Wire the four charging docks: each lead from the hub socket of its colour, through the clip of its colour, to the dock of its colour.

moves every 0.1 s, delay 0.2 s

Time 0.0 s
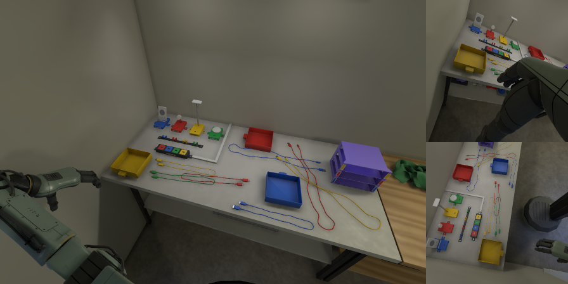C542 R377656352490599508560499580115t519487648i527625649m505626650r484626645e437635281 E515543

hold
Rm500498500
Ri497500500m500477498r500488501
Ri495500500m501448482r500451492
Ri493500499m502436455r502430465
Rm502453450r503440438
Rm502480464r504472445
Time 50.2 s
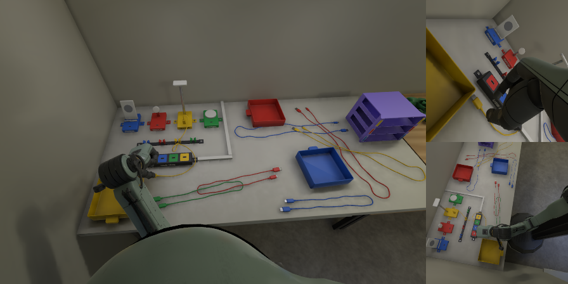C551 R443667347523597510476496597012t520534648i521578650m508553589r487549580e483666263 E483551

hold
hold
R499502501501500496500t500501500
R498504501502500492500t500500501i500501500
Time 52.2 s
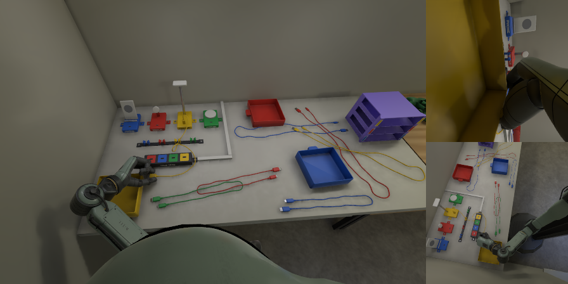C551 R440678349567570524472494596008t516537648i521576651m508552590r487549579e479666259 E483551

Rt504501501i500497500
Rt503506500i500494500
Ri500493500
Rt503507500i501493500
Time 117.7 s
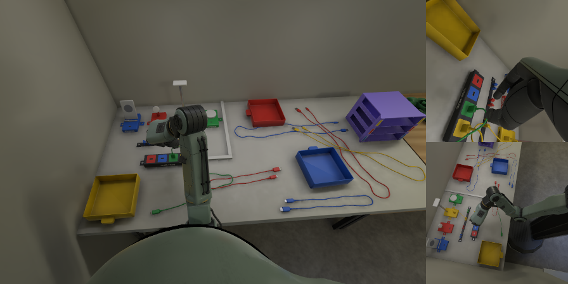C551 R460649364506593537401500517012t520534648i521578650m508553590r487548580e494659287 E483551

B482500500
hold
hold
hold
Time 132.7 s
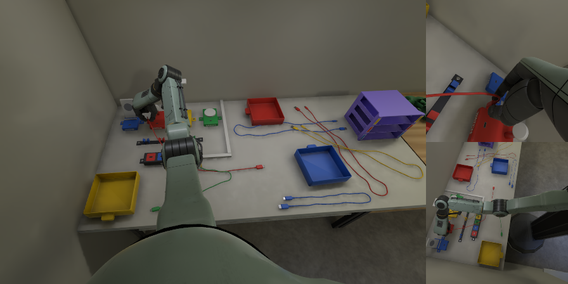C551 R427665415493599510400493501001t519542648i521570650m508554576r486551568e480621330 E483551

R516503502513505506500
R513504502511505505500t502508498i501492498
R509504502508504503500t502506498i501494498
R504505501t501507498r500501499
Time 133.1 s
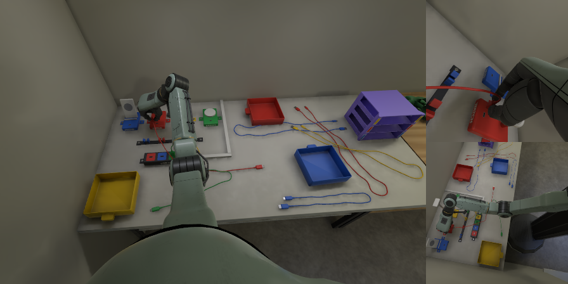C551 R432666417487595527401484507001t519542648i521570650m508554576r486551568e486634320 E483551

R501506501501500501500t501506498
Rr499500500
R501502500r500499501
R500502499
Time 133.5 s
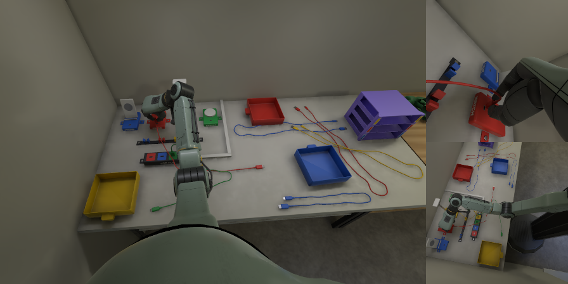C551 R434668418485593533402481509001t519542648i522571650m508554576r486552567e487637318 E483551

hold
Rt501507498i501492498
Rt501509497i501491497r500501499
Rt502511497i502489497
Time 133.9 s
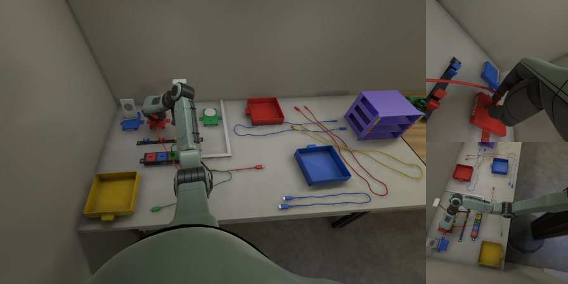C551 R434668417485593533402481508001t519542648i522570650m508554576r486551568e487637318 E483551

Rt502512497i502487496
Rt502513496i502486495m500500499
hold
R501501500
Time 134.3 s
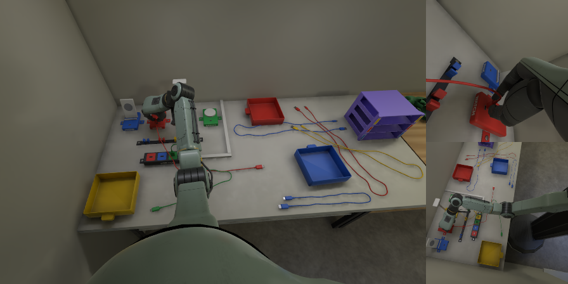C551 R434668417485593533402481508000t519543648i522570650m508554576r486552567e487637318 E483551

hold
R501501500
R502501499
R502502499
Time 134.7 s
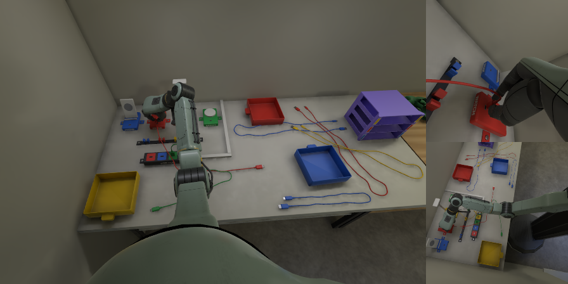C551 R434668417485593533402481508000t519543648i521570650m508554575r486552567e487637318 E483551

hold
R501502500
hold
R500502500500501499500
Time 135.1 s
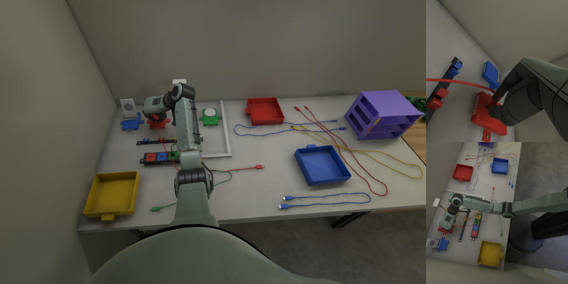C551 R435668417485593533402481508000t518543648i521570650m508554575r486552567e487638318 E483551

R499502502498502497500
R498502504496501496500
R498502505495497496500
R498503505496494496500
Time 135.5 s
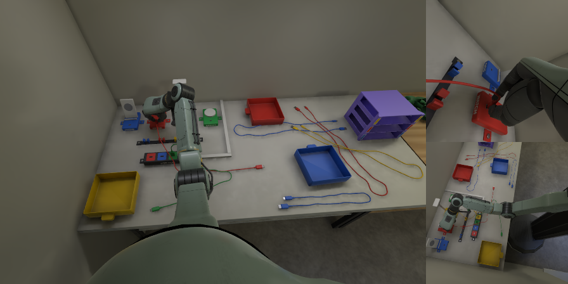C551 R435668417488594531402484510000t518543648i521570650m508554575r486552567e486636320 E483551

R497504505496497495500
R497504504496500496500
R498504502497501497500
R499505501499502499500
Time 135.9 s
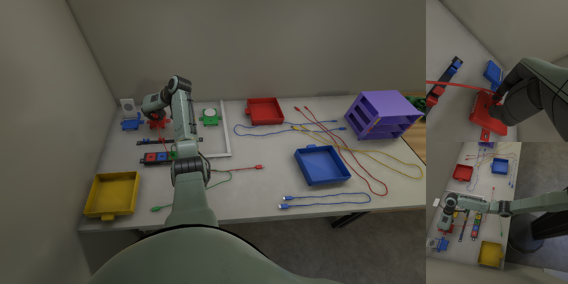C551 R434668419492597525401490506000t518543648i521570650m508554575r486552567e484629325 E483551

hold
hold
R500503500
R500502500
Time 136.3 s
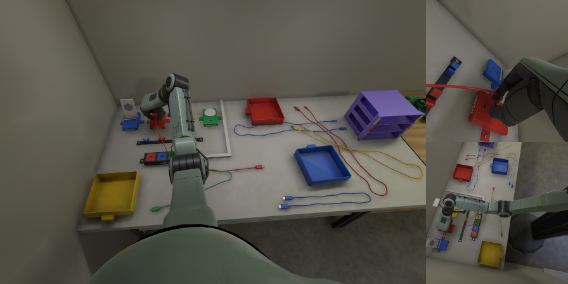C551 R433668419494597524401491508000t518543648i521570650m508554575r486552567e483629325 E483551

R500499500
R500496499
R500495499t503511497i502489497
Rt503506498i501493498
